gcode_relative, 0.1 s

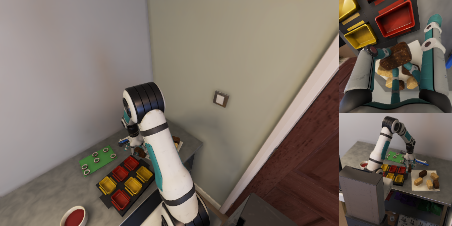R 530 -132 113, -10 -5 -99, 37 -93 1, 43, tips 0 -30 147, 99 -32 141, 17 24 147, -17 24 146, -102 -33 138. Base. Camera 3 124 866, 55 -56 -62, -71 -70 0

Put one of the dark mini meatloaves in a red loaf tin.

G91 G1 X2.9 Y16.6 Z-0.2 A0.0 B-0.2 C-3.9 S27.9
